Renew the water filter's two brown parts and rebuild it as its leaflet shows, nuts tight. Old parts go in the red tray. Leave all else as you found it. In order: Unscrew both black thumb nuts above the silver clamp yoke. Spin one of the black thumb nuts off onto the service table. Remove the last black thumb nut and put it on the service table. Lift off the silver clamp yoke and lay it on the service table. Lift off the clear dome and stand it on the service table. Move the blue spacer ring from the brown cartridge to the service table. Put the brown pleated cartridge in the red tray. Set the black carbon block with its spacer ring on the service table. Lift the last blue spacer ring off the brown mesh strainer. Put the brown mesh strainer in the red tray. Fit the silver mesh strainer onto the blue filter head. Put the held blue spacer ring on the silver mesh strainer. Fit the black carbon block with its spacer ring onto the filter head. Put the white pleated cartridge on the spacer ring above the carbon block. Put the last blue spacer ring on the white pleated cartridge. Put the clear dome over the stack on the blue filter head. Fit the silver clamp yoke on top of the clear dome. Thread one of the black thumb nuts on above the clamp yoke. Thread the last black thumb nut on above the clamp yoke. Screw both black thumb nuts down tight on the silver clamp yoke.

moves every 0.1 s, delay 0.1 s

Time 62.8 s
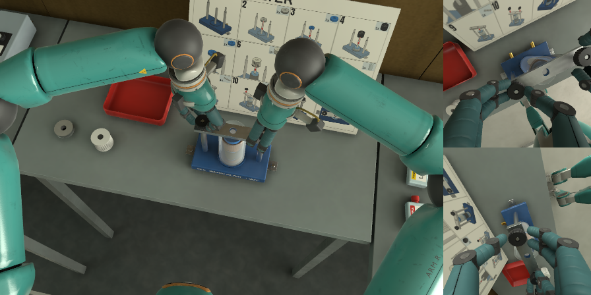C567 R524685335488599503440495420033t500475645i512524647m488525647e590647292 L494685341512599498581489442020t500519645i512482645m488482645e416633321

R500500499493555502500e502493497 L499499501494444501500
R500500499493556502500 L499499501493444501500i500515495m500515495
R500500500493556501500 L499499501493443501500e501490496
R499500499493556501500 L498499501494443501500
R499499499494555501500e501492497 L498499501494444501500
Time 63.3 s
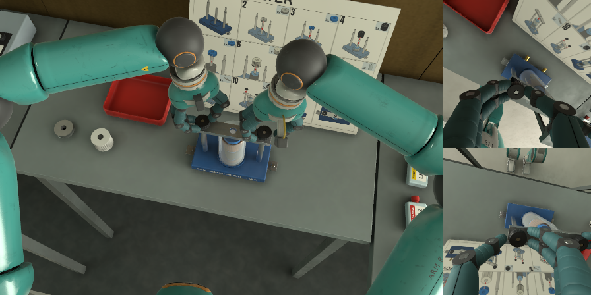C567 R524685334488599503401488510034t500474645i512525647m488525647e591644291 L494685341511599497591491542020t500519645i512483645m488482646e417628319

R500500499493556501500 L498499501494444501500
R499500500493556502500 L498499501494443501500t500477489i500514496e501487494
R499500500494556502500 L498499501494443501500
R499500499494555501500e501490497 L498499500494444501500t500478490
R499500499493556501500 L498499500494444500500
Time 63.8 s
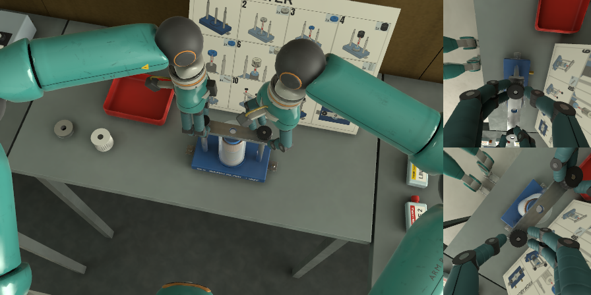C567 R524685334488599503458492590034t500474645i512525647m488525647e591640289 L494685341511599497510501599020t500518645i512482646m488481646e418622316

R499500500493556502500 L498499500494443501500e502486492
R499500501494556502500 L498499500493443501500t500480491i500515495
R499500500493556501500 L499499500493443501500t500482492
R499499500493556501500e499491497 L499499500494444501500t500486494i500512496m500512495
R499500501494555501500 L499498500494444501500t500495499i500504499m500504499
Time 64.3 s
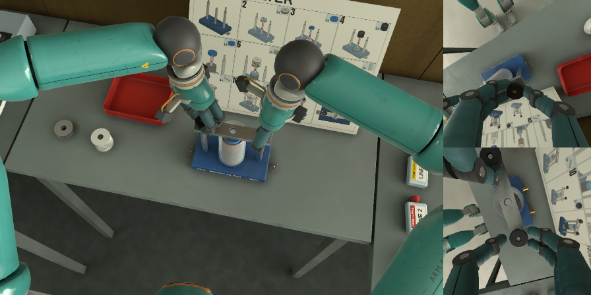C567 R524685334488599502556505583034t500474645i512525647m488525647e590637289 L493685341511599497420511558020t500517645i512480647m488480647e419616313

R500500501494555501500t500503500i500496500m500495500 L500498500495448500500t500501500i500499500m500499500
R500501500493555502500t500504500i500495500m500494500e500491496 L500499501497467500500t500502500i500499500m500498500
R500500501494552502500t500504500i500495500 L500499501499487500500t500503500i500498500m500497500
R500500501496533501500t500504500i500495500m500495500 Lt500504500i500497500m500496500
Rt500504500i500501500 Lt500506500i500496499
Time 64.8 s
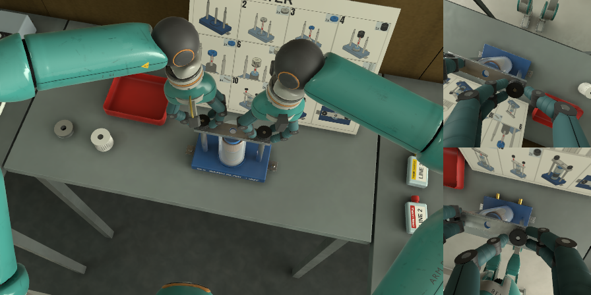C567 R524685334488599503599512497026t500478645i512521647m488520647e590632287 L493684341512599497401512491025t500520645i512477647m488477647e421611310

R499500500500502500500t500505498i500496498m500494498
Rt500517493i500486495m500485494 Li500499499m500500499
Rt500520491i500483494m500482493
R500499500500496500500 L500500500500504500500i500501500
R500499499503477499500t500519492i500484495 L500500500502523499500
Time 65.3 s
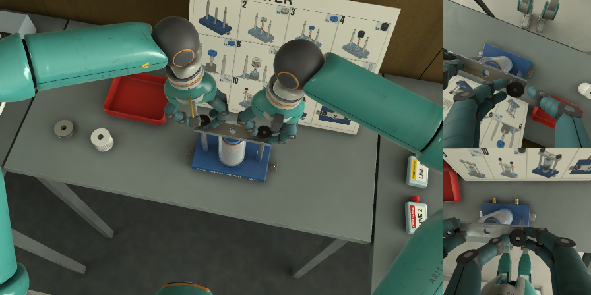C567 R523685335488599503598512485021t500481645i512519646m488518646e590632287 L493684341512599497401512491034t500526645i512474646m488475647e421611310

R499499499505457499500 L500501501505543499500
R499499499506447499500e501506502 L500501500506553499500e496511507
R500499499507444499500t500521491i500482493m500482493 L500500500506556499500
R500499499507444499500t500523489i500480492m500480492 L500500500506556499500
R499499500506444499500t500524488i500478491m500479491 L501501500506556499500
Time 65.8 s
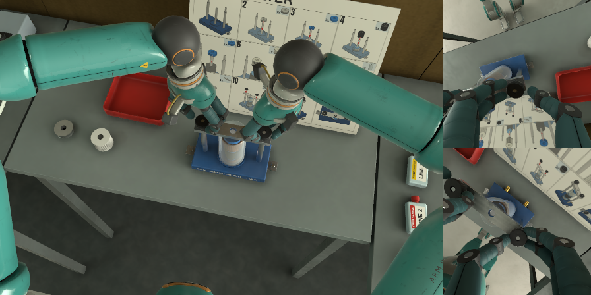C567 R524685334488599503583508556020t500481644i512519646m488518646e590634288 L493684341512599497421511560034t500526645i512475646m488475646e419616313

R499499500506444499500t500523489e500505502 L501500500506556499500
R499499500507444499500i500479492m500480492 L500500500506556498500
R499499500507444499500t500522490 L500500500506556498500e497509504
R499499500507444499500 L500500500506555499500
R499499500507444499500 L501500499507555499500
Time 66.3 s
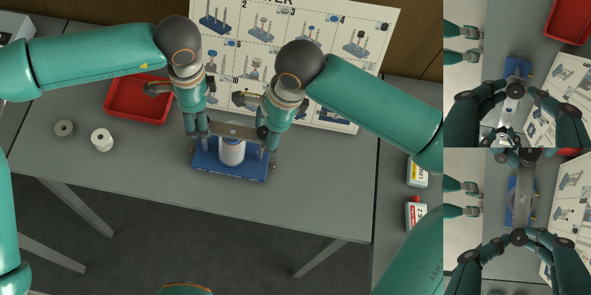C567 R524685334489599502495497600019t500482644i512519647m488518647e591639289 L493684341512599497512502599034t500526645i512475646m488475646e417623317

R498499500507444499500t500520491i500479491e499504502 L501500499506556498500
R498499500507444499500 L500500499506556498500
R498499500507444499500t500519492 L500500499506555498500
R498499499507444499500t500518492 L500501498506555499500
R498499499507444500500e499506502 L500500499507556499500e499507502
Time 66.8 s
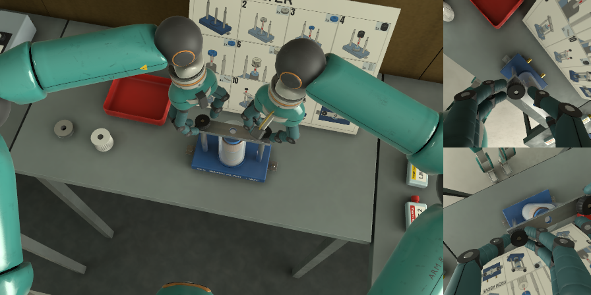C567 R525685335489599502412489547019t500483643i512520647m488518647e591642290 L494684341512599497591490541034t500526645i512475646m488475646e416629319

R498499499506444500500 L499500499507556498500
R498498499507444500500 L499500498506556498500
R498499498507444499500e500505501 L499500498506556499500
R498499498507444499500t500520492i500479491 L500500499506555499500
R499499498506444499500 L500499498506555498500
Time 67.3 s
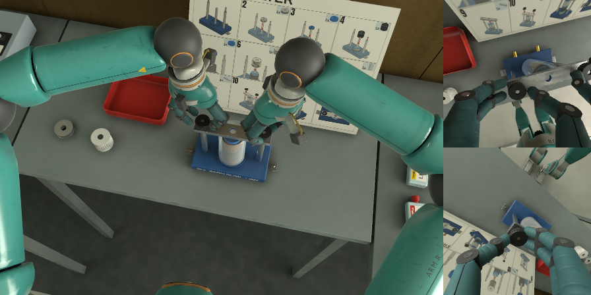C567 R524685335489599503415492448019t500482644i512519647m488518647e590646292 L493684341512599498581489443034t500526645i512475646m488475646e416634321

R499499498506444499500t500522491i500479491m500479491 L499501498506556498500
R499499499506444499500m500480490e500505501 L499499499507556498500e499506502
R500499499506444499500i500480492m500481491 L500500500507555499500
R500499499506444499500t500522491i500481492 L500500500506555499500
R500499499506444499500t500515494i500487495m500488494 L500501500506556499500t500497500i500503500m500504500
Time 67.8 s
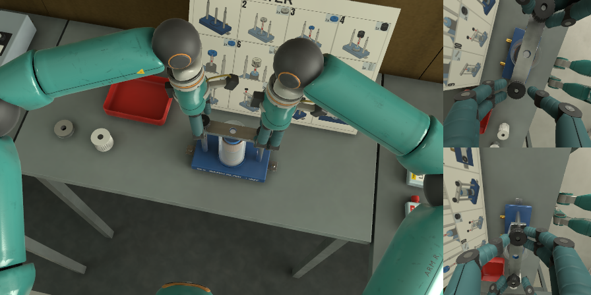C567 R524685335488599503501503400020t500481644i512518646m488516647e590649293 L493684341512599498493499400034t500526645i512475646m488475646e415638322

R500499499507445499500t500505498i500496499m500496499e501503500 L499500500506556498500t500496500i500504500
R500499500506448499500t500500499i500501500m500501500 L499500500506552498500t500496500i500504500m500504500e499504501
R500499500504467499500t500498500i500502500m500502500 L500500500504533499500t500496500i500504500m500504500
R499500500501491500500t500498500i500503500m500503500 L500499500501509500500t500496500i500504500m500504500
R500501500498521501500t500497500i500503500m500503500 L500500500497479501500t500496500i500504500m500501500
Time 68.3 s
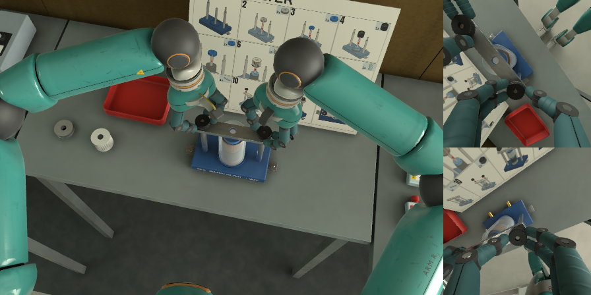C567 R523684335488599503578511439024t500478645i512521646m488519647e589651293 L493684341512599498418509443025t500521645i512479646m488479646e416641323

R501500501495543501500t500497500i500503500m500503500 L500500500495457501500t500490496i500507497m500508497
R501500501494553501500t500500499 L500500500494446502500t500479490i500516494m500517493
R500500500493556501500t500499500m500504499e501493498 L500500500494444502500t500478489i500516493m500518493
R500500500493556502500 L500499500494444501500t500481492i500515495m500516495
R501500500493556502500t500498501i500501500 L500499500494444501500t500480491e499489497
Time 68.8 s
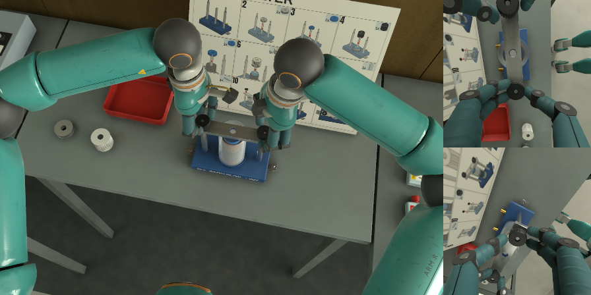C567 R524685335488599503519505402030t500476644i512524646m488523647e590650293 L493684340512599497475500403020t500519645i512482646m488482645e416639323

R501500500493556502500m500501500 L500499501493444501500t500478490i500516494m500517494
R501500499493556501500e502493497 L500499501493444502500t500475488i500518493m500519493
R500499499494555501500 L500499501493444502500t500472486i500519493m500520492
R500500500494556501500 L500499500494444501500t500471485
R500501500493556502500e501494498 L500499501494444501500t500472485
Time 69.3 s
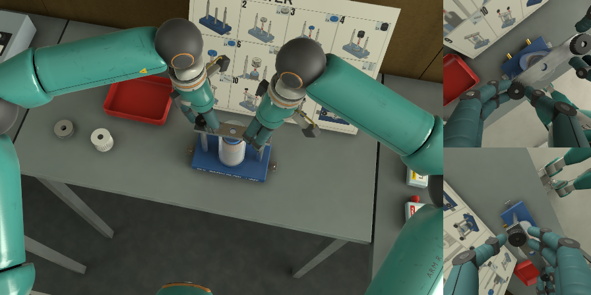C567 R524684335488599503426493433034t500474645i512525646m488525646e590647292 L494684341511599498570490429020t500519645i512483645m488483645e416634321

R500500499493555502500 L500499501493444501500t500473486i500517494m500519493e501489496
R500499499493556501500 L499499501493444501500m500518493
R500499499493556501500 L499499501494444501500t500476488i500515495m500516494
R499501499493555502500 L499499501494444500500t500475488m500517494
R499500499494555502500e501492497 L499499501494444500500t500473486m500518493e500488495
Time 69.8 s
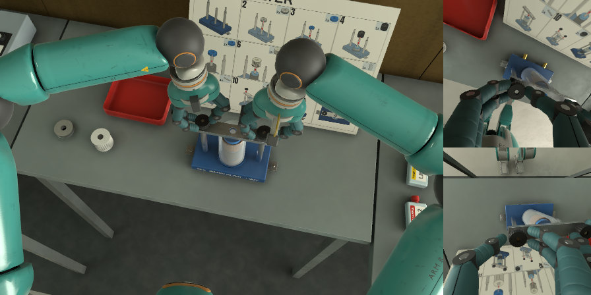C567 R524684334488599503405488530034t500474645i512525646m488525646e591643290 L494684341511599498597490524020t500520645i512483645m488483646e417629319

R499500500493555501500 L499499501494445501500i500516495
R499500500493556501500 L498499502494444501500t500474487m500518493
R499500500493556501500e500491498 L498499502494444501500
R499500499494556501500 L498499501494444501500
R499500500494556502500 L498499501494444501500t500476488i500516494
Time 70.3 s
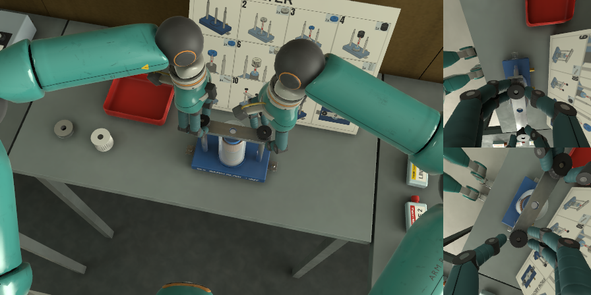C567 R524685334488599502477495597034t500474645i512525646m488525646e591639289 L494684341511599497529500596019t500519645i512483645m488482646e418624317

R499500500494555502500 L498499501494444501500e501485492
R499500501493555501500 L498499500494444501500
R499499500493556501500e497490498 L498499500494445501500
R499500500493556502500 L498499500494444501500t500477489i500518493m500521491
R500500500494556502500t500503500i500497500m500496500 L499498500494444501500t500483492i500514495m500516493
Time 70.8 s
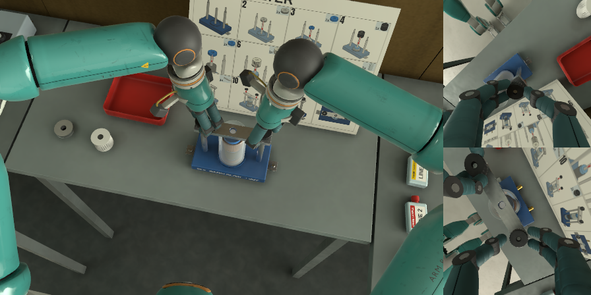C567 R523685334488599502571507570034t500474645i512525646m488525646e590635288 L493684341511599497433510574019t500517644i512481646m488481647e419618314

R500500501493555501500t500504500i500496500e498492498 L499498500494445501500t500494498i500505498m500506498
R499500501494552501500t500504500i500496500m500495500 L499498500495448501500t500501500i500500499m500499500
R499500501496533501500t500504500i500496500m500495500 L499499501497466500500t500503500i500499500m500498500
R500501500498512500500t500504500i500501500m500495500 L500499501t500504500i500498500m500498500
Rt500502500i500499500m500498500 Lt500504500i500498500m500497500
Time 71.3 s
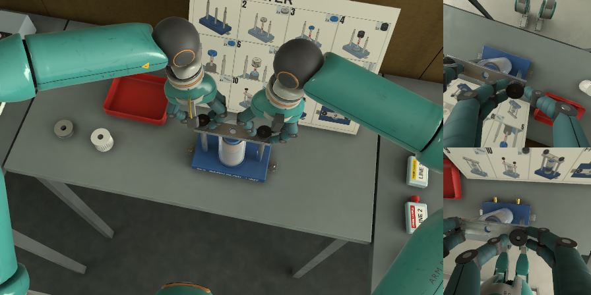C567 R523684335488599503598512487025t500479645i512521646m488520647e590632287 L493684340512599497401512493024t500519644i512478646m488478647e421612310

R499500500500500500500t500512495i500490497m500491496 L500500501500500500500t500502500i500498500
R500500500t500520491i500483494m500484494
R500500500501496500500t500520491i500483494m500483493 L500500500500504500500i500499499
R500499500503477500500t500521491i500483494m500483494 L500500500502523500500
R500499499505457499500e501504501 L500500500505544499500t500501500i500501500m500499499
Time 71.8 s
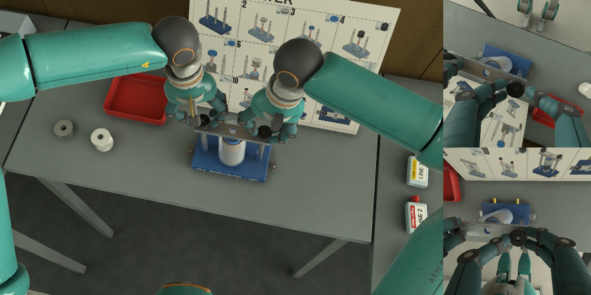C567 R523685335488599503598512488020t500481644i512519646m488518646e590632287 L493684341512599497401512493030t500522644i512476646m488476647e421612310

R500499499507447499500 L500501500506553499500t500502501i500500501e495511507
R500499500507444499500t500520491 L500500500506555499500t500503501
R500499500507444499500 L501500500506556499500
R500500500507444499500 L501501500506556499500
R500499500507445499500t500521490i500481493m500482493e500505502 L501501500506556498500i500499500
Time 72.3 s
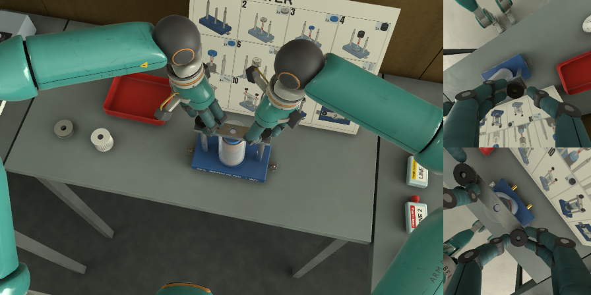C567 R524685334488599503569506572020t500482644i512520646m488518646e590636288 L493684341511599497435510576033t500525645i512476647m488475647e418618314

R500499500507445499500t500523489i500479492m500480492 L500500500506556498500e497510505
R499499500507444498500t500525487i500476490m500477490 L500500500506555499500
R499499500507444498500 L501500500507555499500
R499499501507444499500t500524489i500477490 L501501499506556498500
R498499500507444499500m500478491e500506502 L500500499506556498500t500501500
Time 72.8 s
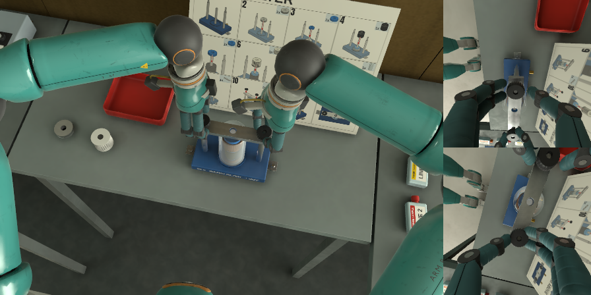C567 R524685334489599503475495597019t500483643i512520647m488519646e591639289 L494684341511599497531499595034t500525645i512475647m488475647e417624317

R498499500507444499500 L500500499506556499500e498508503
R498499500507444499500 L500500499506555499500
R498499500507444499500 L500499499507556498500
R497499500507444499500t500522490 L499502499506556498500
R497499499506444499500 L499500499506555499500
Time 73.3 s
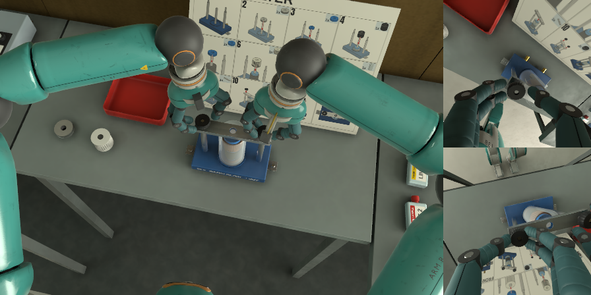C567 R525685335489599503405489528019t500483643i512520647m488519647e591643290 L494684341512599497597489521034t500526645i512475647m488475647e416630320

R497499499506444500500e500505501 L500500498506555499500e499506501
R498500499506444500500t500522490i500479491m500480491 L500500498506556498500
R498500498506443499500 L500499499506556498500
R498500498506444499500t500521491i500480492m500481492 L499500499507556498500
R498500499506444499500i500481492e499505502 L499500499507556498500
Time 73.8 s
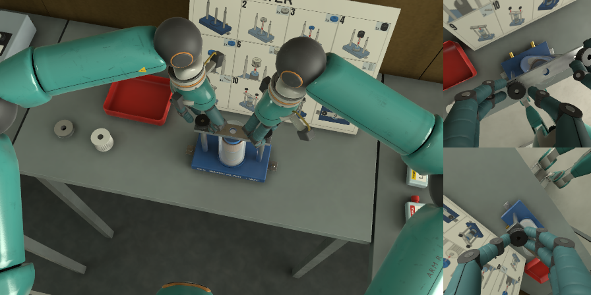C567 R524684335488599503427494431019t500482644i512519646m488518646e590647292 L494684341512599497568490427034t500526645i512475647m488475647e416635321

R499500498507444499500m500482492 L499500499506555499500e501507502
R499500498507445498500 L499500500506555499500
R499500499506445498500 L500499500506556498500
R499500499506444498500 L500500500506556498500t500497500i500504500m500504500
R499501499506444499500e499504501 L499500500507555499500t500496500i500505500m500505500e501505502
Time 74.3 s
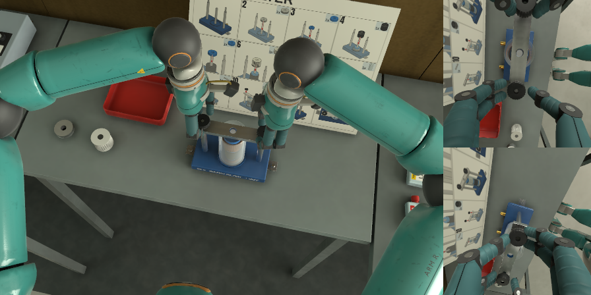C567 R524684335488599503521505402019t500481645i512519646m488517646e589650293 L493684341512599497472501404034t500526645i512475647m488475647e416640323

R500500499506448499500 L499500500506552499500i500505500m500505500
R500497500504467499500 L500500500503533499500t500496500i500505500m500505500
R500495500 L500501500501512499500t500496500i500505500m500505500
R500496500500498500500t500520491i500483493m500484493 Lt500496501i500501500m500499500
Rt500515494i500487495m500488495 Lt500495498i500505498m500504498
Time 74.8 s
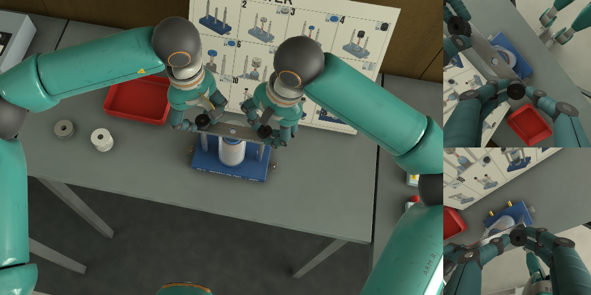C567 R523683335488599503579511440019t500481645i512519646m488517646e589651294 L493684341512599497417509445024t500521645i512480647m488481647e416642323

Lt500484493i500514495m500514495
Rt500516494i500486495 Lt500475487i500522491m500522491
Rm500487495
Li500521491
L500499500m500521492
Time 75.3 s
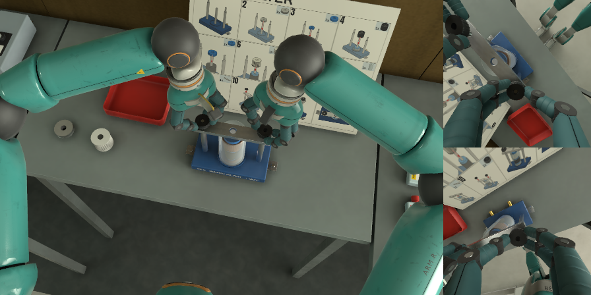C567 R523683335488599502579511440020t500481645i512519646m488518646e589651294 L493684341513599497417509444019t500518644i512482646m488482646e416642323

Lt500477489
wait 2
R500493500 L500499500498478501500
R500486500 L500499500495455502500
R501480501500500499500 L500499500494445502500e499489497
R504479502500501498500 L500499500494444501500
R511487505499508498500 L500499500493444501500i500520492m500519492
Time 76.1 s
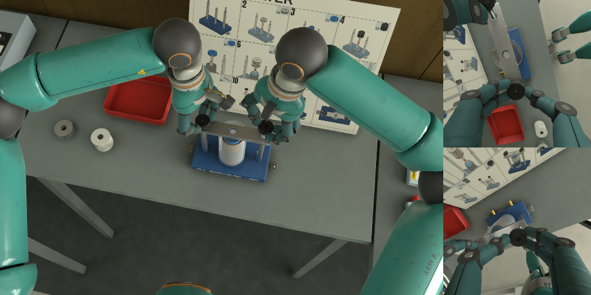C567 R524678335489599503579511440020t500481645i512519646m488518646e588649294 L493684341512599498456503410019t500519644i512482646m488482646e416640323

R517500507498515498500 L500499500493444501500
R518511508498519498500 L500499500493444502500
R516517507498519498500 L500499500493444502500i500518493m500518494e501490498
R514520507498519498500 L500499500493444501500
R513521506498519498500 L500499500493444501500
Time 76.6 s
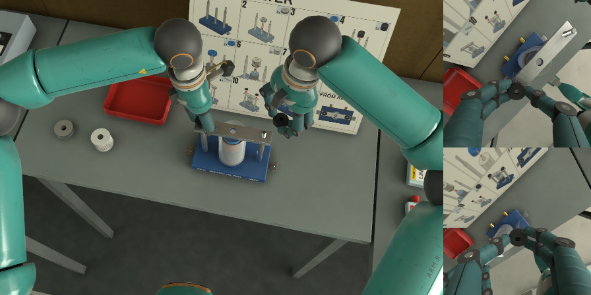C567 R532679338493600502562506422020t500481645i512519646m488518646e590648292 L494684341512599498554492416020t500520645i512483646m488483645e416636322

R512522505499519498500 L500499501493444501500t500476489i500516494m500517494e502488496
R512522505499520498500e507506496 L500499501493444501500t500476489m500516495
R511522505499519498500e506505496 L500499501494444501500t500477489i500515495m500515495
R510521505499519499500 L500499501494444501500i500514496
R510522505499519499500 L500499501494444500500
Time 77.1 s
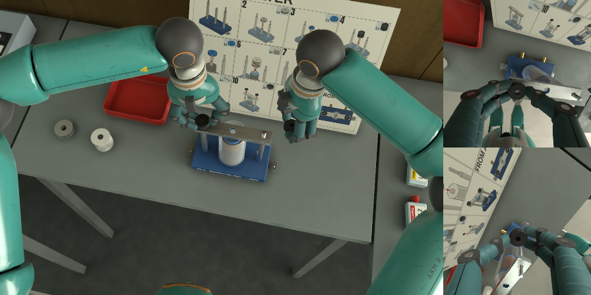C567 R538690341497600501530502405020t500481645i512519646m488518646e593652291 L494684341511599498599489504020t500520646i512484645m488483646e417630320

R511523505499519498500 L499499502494444500500t500478490i500513496m500514495
R511523505500519498500 L499499502494445501500
R510522505500519499500 L499499502494444501500
R510523505500519499500 L499500501494444501500t500480491e500488494
R510522505500519499500 L498500501494444501500
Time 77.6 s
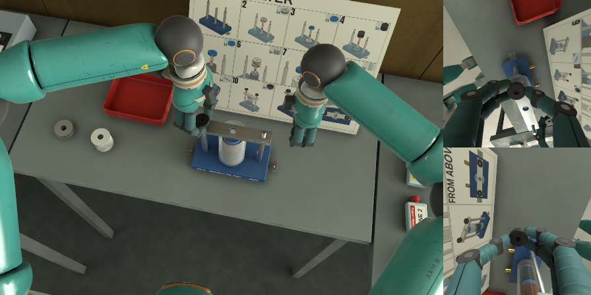C567 R544702344499600500495500400020t500481645i512519646m488518646e595657289 L494684341511599497548497588020t500519645i512483646m488482647e417626318

R510523504500519499500 L498500501494444501500
R509522504500519500500 L498500501494444501500
R508520504500519500500e503506497 L498500501494445501500e502487493
R507516504500518500500e503503497 L498500501494444501500
R505509502500511500500 L498500501494444502500
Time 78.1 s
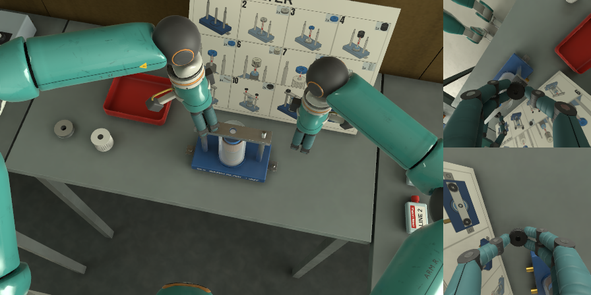C567 R549714346500600500460500408020t500481645i512519646m488518646e597662288 L493684341512599497450509586020t500519645i512482646m488482647e418619315

L498500501493444501500
L499500501494444501500
R499499500500500500500 L499499500494448501500i500516494m500517493
L499497501496468501500
L499495501499488501500
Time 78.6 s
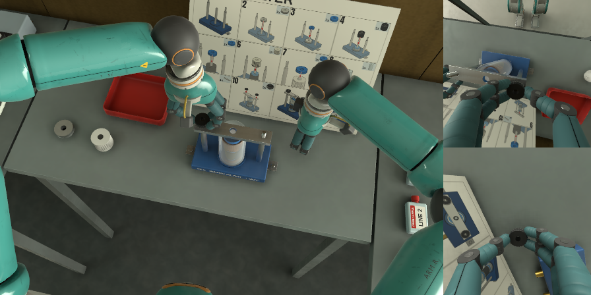C567 R550716346500600500451500413020t500481645i512519646m488518646e597662288 L493684341512599497401513502020t500518644i512482647m488482647e420613311

hold
L499498501500500500500
hold
L499500501
hold
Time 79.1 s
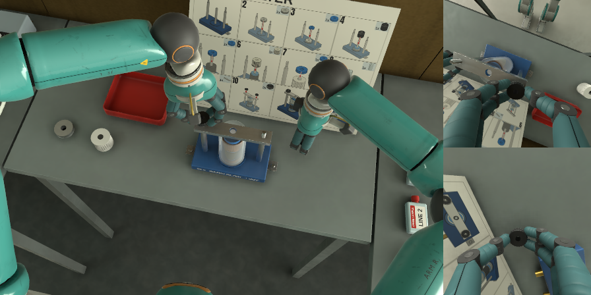C567 R550716346500600500451500413020t500481645i512519646m488518646e597662288 L493682341512599497401512491020t500518644i512482647m488482647e420612310

hold
R500501500
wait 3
R500505501t500512496i500489496m500490497 L499495501t500485494i500513496m500514495
R499510502t500509497i500491497m500492497 L498487501t500488496i500511497m500511496
R499509501t500508498i500493498m500494498 L494474502501501502500t500490496i500509497m500510496
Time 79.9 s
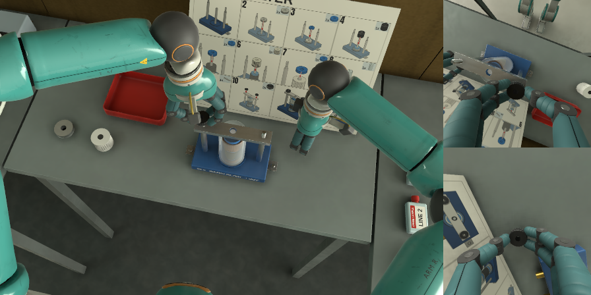C567 R550718347500600500451500413021t500481645i512519646m488518646e597663288 L493681341512599497401512491020t500519645i512482647m488482647e420611310

R500507500t500505498i500495498m500496498 L488469502501502503500t500491497i500508498m500509497
R500507500t500502499i500498499m500498499 L475486504501506503500t500491497i500507498m500508497e487493493
R500509500t500500499i500501500m500501500 L463510507501511503500t500492497i500506498m500507498e476503498
Rt500499500i500502500m500502500 L460530509501513503500m500506498
R500502500t500497500i500503500m500503500 L463539508501513504500t500493497
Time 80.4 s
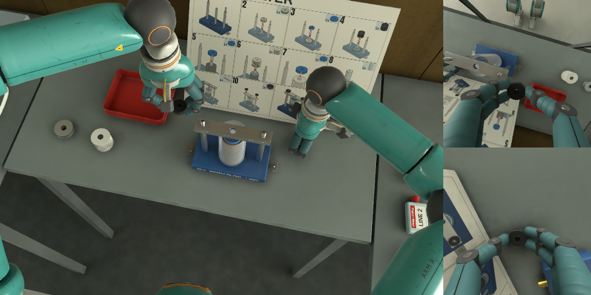C567 R550722347500600500451500413024t500479645i512520646m488519646e597665288 L481676343508600498400508502021t500520645i512482647m488482646e414609307

Rt500496500i500504500m500504500 L467542506501514504500i500505498
Rt500496500i500504500m500505500 L470544505501514503500t500493498
Rt500497500 L471545505501513502500m500505498
L471545506501513502500
L472544506501514502500i500504499
